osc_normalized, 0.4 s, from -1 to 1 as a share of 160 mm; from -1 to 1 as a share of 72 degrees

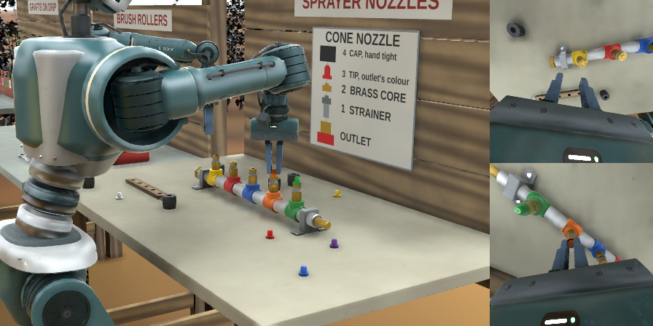R 508 44 119, 0 1 -100, -78 63 0, 11. L 503 357 171, 1 0 -100, -40 -92 0, 33. Base. Camera -441 -1351 499, 52 83 -21, 85 -53 0

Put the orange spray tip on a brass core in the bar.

[0.001, -0.002, 0.004, 0.000, 0.000, 0.000, 0.49, 0.000, 0.000, 0.000, 0.000, 0.000, 0.000, 0.41, 0.000, 0.000, 0.000]
